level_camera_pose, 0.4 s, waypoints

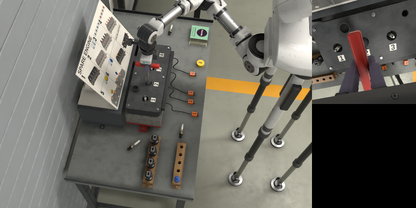R -39 1378 958, -1 100 0, 16 0 99, 18. Base. Camera 1681, 0 87 48, 100 0 0
R490845490499600500516500599018 B500500500

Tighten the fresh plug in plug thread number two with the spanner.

R491848489499600500516500599000
